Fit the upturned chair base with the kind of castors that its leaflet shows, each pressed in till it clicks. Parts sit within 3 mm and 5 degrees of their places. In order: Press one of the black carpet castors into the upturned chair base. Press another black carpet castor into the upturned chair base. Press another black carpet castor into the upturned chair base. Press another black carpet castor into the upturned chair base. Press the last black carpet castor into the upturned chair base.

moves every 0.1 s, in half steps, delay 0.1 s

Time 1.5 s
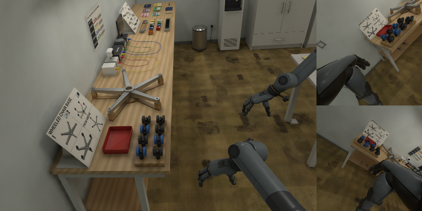C537 R609715498501600500403501526096t517487622i529606624m506607625r482607621e692602491 L538709397501600500597499474096t517513622i529394624m506393625r482393621e585658303

hold
R497498499
R489494497502502506500
R472486498504502513500
R455474498507504521500
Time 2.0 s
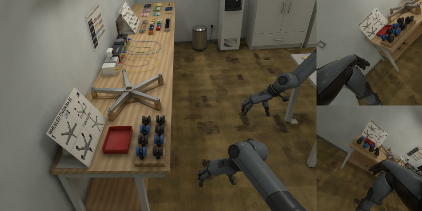C537 R607714498498600501404498526096t517487622i529606624m506607625r482607621e692602491 L538709397501600500597499474096t517513622i529394624m506393625r482393621e585658303

R442464497508508527500e529544505
R436456497510514530500e531562505
R437450501511518528500e537574503
R444448501512522524500e534586500
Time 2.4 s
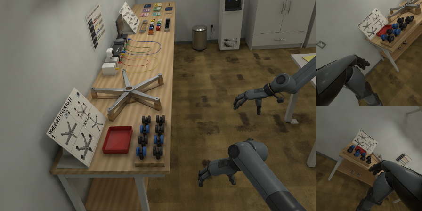C537 R593706498478597508408477533096t517487622i529606623m506607625r482607621e698611492 L538709397501600500597499474096t517513622i529394624m506393625r482393621e585658303

R453452498510524518500e526594496
R465458490507524508500e520604490
R476468478501522497500e508608485
R486478462496516489500e497612478
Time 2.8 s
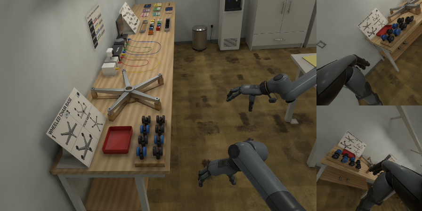C537 R584695497472594518418466546096t517487622i529606623m506607625r482607621e703631491 L537709397501600500597499474096t517513622i529394624m506393625r482393621e585658303

R494486447492506482500e487608473
R498488434489496478500e478598469
R502492426486488475500e471586469
R505492423486482477500e467574469
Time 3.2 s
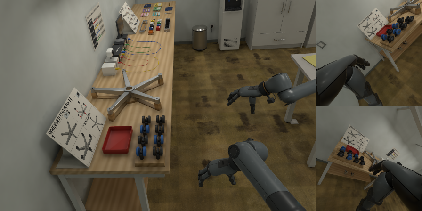C537 R583693485485598512416481550096t517487622i529606623m506607625r482607621e701653485 L538709397501600500597499474096t517513622i529394624m506393625r482393621e585658303

R506488427488478481500e469560470
R506488439489478485500e471546476
R504490455492482488500e477534480
R504494472496488493500e484520488
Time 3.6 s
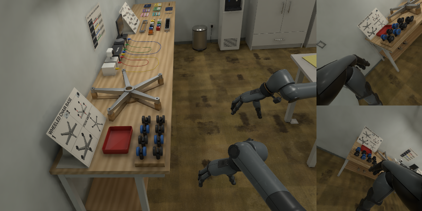C537 R585691472496600502408496539096t517487622i529606623m506607625r482607621e695667479 L538709396501600500597499474096t517513622i529394623m506393625r482393621e585658303

R502496487497494497500e492508496
Re497502499
R500500500
hold
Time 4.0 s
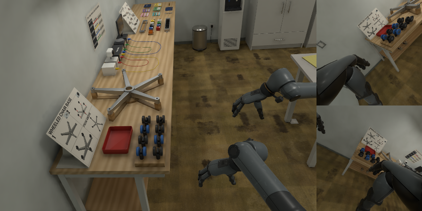C537 R585690468500600500406500534096t517487622i529606623m506607625r482607621e693670477 L538709397501600500597499474096t517513622i529394624m506393625r482393621e585658303

hold
B501500497
B505500490
B510500479
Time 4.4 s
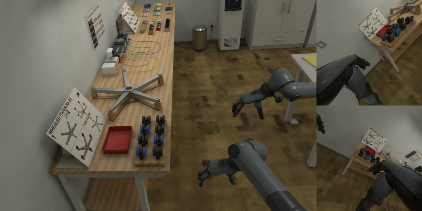C537 R585690468500600500406500534096t517487622i529606623m506607625r482607621e693670477 L537709397501600500597499474096t517513622i529394624m506393625r482393621e585658304

R499502503 B514500468
L497502505 B518499459
R499502504 B522499451
R501500504 B525499445
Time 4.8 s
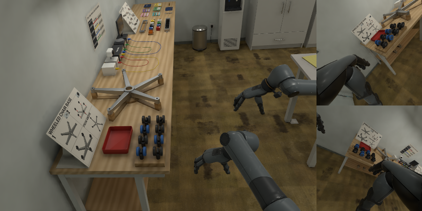C537 R590690479500600500410500544096t517487622i529606623m506607625r482607621e697670478 L535709414501600500593499464096t517513622i529394623m506393625r482393621e575658314

L501500502 B528498439
L501500502 B531498431
B533498427
R501502504 B535497424
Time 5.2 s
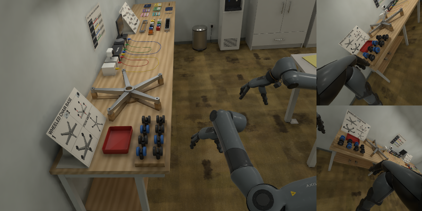C537 R602690499500600500420500560096t517487622i529606623m506607625r482607621e707670477 L536709445501600500585499447096t517513622i529394624m506393625r482393621e556658339

B537497420
B538497419
L503500501 B537497420
B536497420
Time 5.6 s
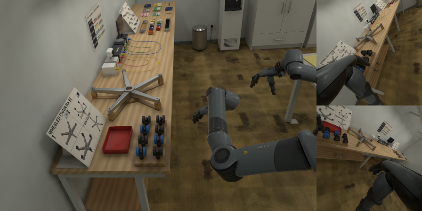C537 R622690521500600500437500578096t517487622i529606623m506607625r482607621e718670474 L545709484501600499570499428096t517513622i529394624m506393625r482393621e539658375

B535497423
B534497427
B532497431
B530498437
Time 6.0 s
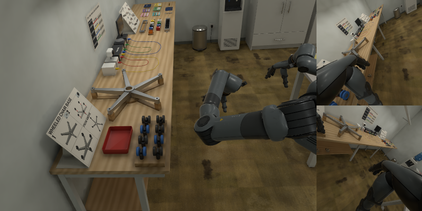C537 R646690536500600500457500590096t517487622i529606623m506607625r482607621e728670468 L562709518500600499551499414096t517513622i529394623m506393625r482393621e531658414

R499498498 B527498444
L499498498 B523498451
B520499458
L499498496 B516499467
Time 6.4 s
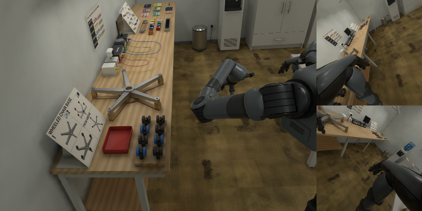C537 R665690543500600500472500596096t517487622i529606623m506607625r482607621e735670462 L579709540500600499536499407096t517513622i529394623m506393625r482393621e531658444

B511499476
R497500499 B506499484
R497498497 L496498495 B503499493
R497498497 B504499498
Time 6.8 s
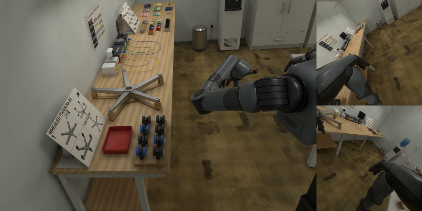C537 R672690546500600500478500598096t517487622i529606623m506607625r482607621e737670460 L586709548500600499530499405096t517513622i529394623m506393625r482393621e533658457

B509499499
B516499500
B523499501
B530500503
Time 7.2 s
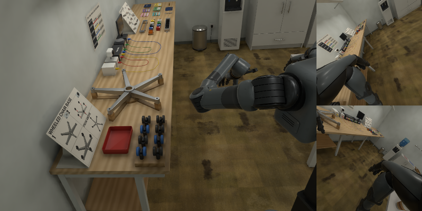C537 R671690549500600500479500598096t517487622i529606623m506607625r482607621e736670463 L586708551500600500529500404096t517513622i529394624m506393625r482393621e532658461

B536500505
B542500505
B547500505
B552500505
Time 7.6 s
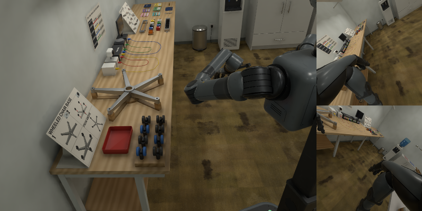C537 R667690565500600500479500598096t517487622i529606623m506607625r482607621e732670477 L581709568500600500529500404096t517513622i529394623m506393625r482393621e527658476

B556501505
B560501504
B563501503
B566501502
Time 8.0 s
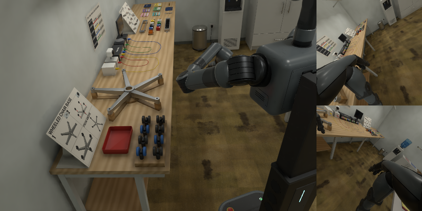C537 R658690589500600500479500598096t517487622i529606623m506607625r482607621e725670500 L573709591500600499530499405096t517513622i529394624m506393625r482393621e520658498

B568501502
B570501501
B570501500
B571501499
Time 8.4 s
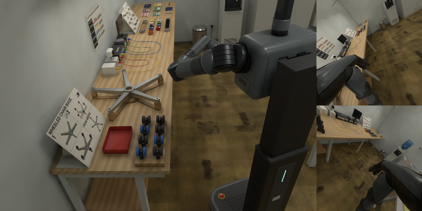C537 R649690618500600500478500598096t517487622i529606623m506607625r482607621e716670528 L563709619500600499530499405096t517513622i529394623m506393625r482393621e511658526

B571500499
B570500498
B568500499
B565500500
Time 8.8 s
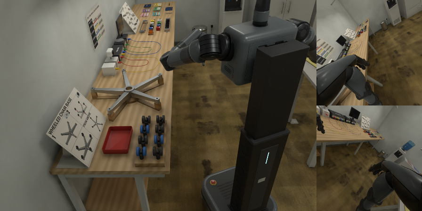C537 R640690647500600500478500598096t517487622i529606623m506607625r482607621e707670558 L554709649500600499530499405096t517513622i529394623m506393625r482393621e502658555

B563500500
B559500500
B555500500
B550500500
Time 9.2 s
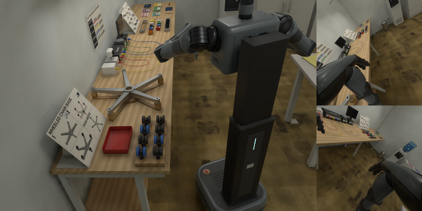C537 R632690669500600500478500598096t517487622i529606623m506607625r482607621e698670584 L547709671500600499530499405096t517513622i529394623m506393625r482393621e494658581

B546500500
L501498497 B540500500
B534500500
B528500500
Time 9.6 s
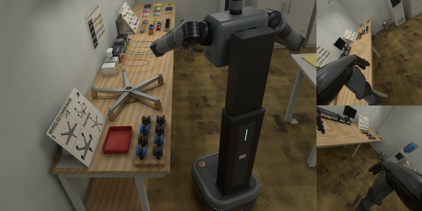C537 R626690689500600500478500598096t517487622i529606623m506607625r482607621e692670603 L541709690500600499530499405096t517513622i529394623m506393625r482393621e488658600

B521500500
B515500500
B508500500
B503500501
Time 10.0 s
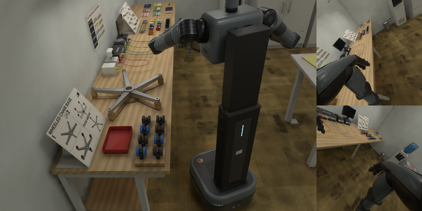C537 R623690698500600500478500598096t517487622i529606623m506607625r482607621e689670612 L537709700500600499530499405096t517513622i529394623m506393625r482393621e485658609

B500500506
B500500514
B500500524
R496500501 L496502501 B500500533
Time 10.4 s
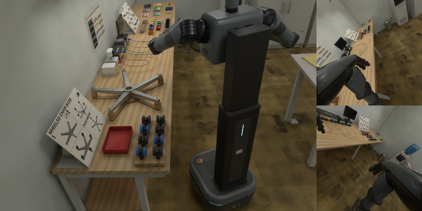C537 R621690699500600500476500597096t517487622i529606623m506607625r482607621e688670615 L535709699500600499532499405096t517513622i529394623m506393625r482393621e484658608

B500500540
R496498499 L496500499 B500500547
B500500553
B500500560
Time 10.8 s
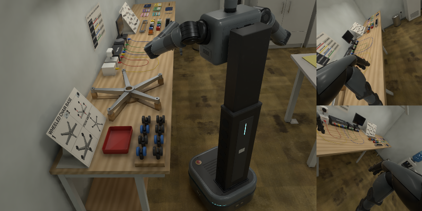C537 R602690702500600500464500593096t517487622i529606623m506607625r482607621e681670626 L517709691500600499545499410096t517513622i529394623m506393625r482393621e479658596

L499500498 B500500565
R498500501 B500500570
B500500575
B500500579
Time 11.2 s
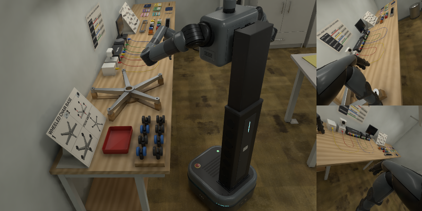C537 R577690702500600500448500586096t517487622i529606623m506607625r482607621e667670643 L496709677500600499559499419096t517513622i529394623m506393625r482393621e474658574

L499498498 B500500582
B500500583
R499500498 B500500585
B500500585
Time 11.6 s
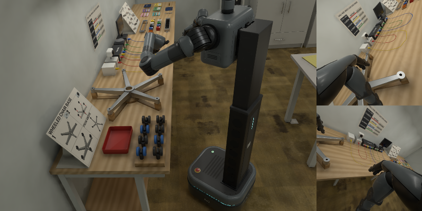C537 R540690694500600500427500569096t517487622i529606623m506607625r482607621e645670659 L468709647501600499579499438096t517513622i529394623m506393625r482393621e474657547

B500500584
B500500582
B500500580
B500500577
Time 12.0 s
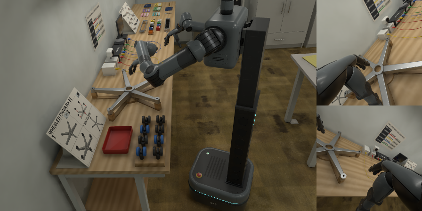C537 R508690678500600500412500548096t517487622i529606623m506607625r482607621e619670670 L450709615501600500591499460096t517513622i529394623m506393625r482393621e481657519

B500500572
B500500567
R503498501 B500500561
B500500555
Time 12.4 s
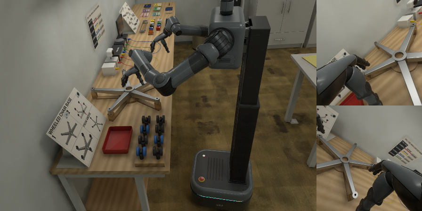C537 R485690658500600500404500529096t517487622i529606623m506607625r482607621e594670674 L442709585501600500598499480096t517513622i529394623m506393625r482393621e493657496

R503500501 B500500549
L501500502 B500500542
L501500502 B500500533
R501500502 B500500526
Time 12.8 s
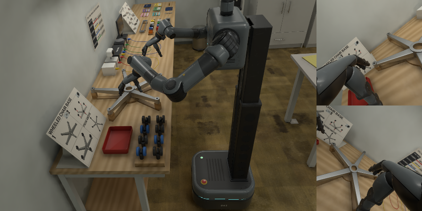C537 R473690643500600500401500515096t517487622i529606623m506607625r482607621e578670674 L440709564501600500600499494096t517513622i529394623m506393625r482393621e504658483

B501500518
R503500503 L501500504 B501500509
hold
hold
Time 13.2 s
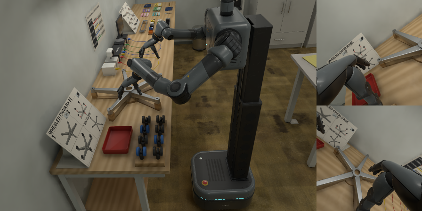C537 R469690638500600500401500511096t517487622i529606623m506607625r482607621e571670673 L440709558501600500600499498096t517513622i529394623m506393625r482393621e508658478

hold
R500500500
hold
hold
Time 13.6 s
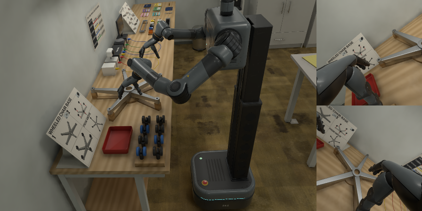C537 R469690639500600500401500511096t517487622i529606623m506607625r482607621e571670673 L440709558501600500600499498096t517513622i529394623m506393625r482393621e508658479

R500502500 L500502500
R500510500e500510500 L500510500e500510500
R500526500e500528500 L500526500e500528500
R500540500e500540500 L500540500e500540500
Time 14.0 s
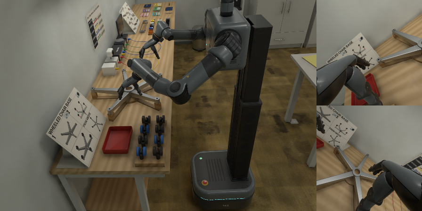C537 R469691639500600500401500511096t517487622i529606623m506607625r482607621e571670673 L440710558501600500600499498096t517513622i529394623m506393625r482393621e508658479

R500544500e500542500 L500544500e500542500
R500538500e498540501 L500538500e500540500
R500524500e498528501 L500524500e500528500
hold
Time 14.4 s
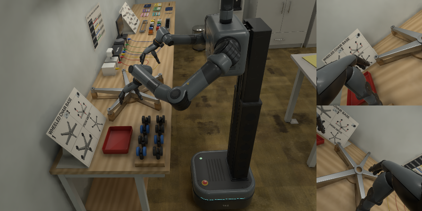C537 R469700639500600500401500511096t517487622i529606623m506607625r482607621e572679673 L440719558501600500600499498096t517513622i529394623m506393625r482393621e508667479

hold
hold
L502502499
hold
hold
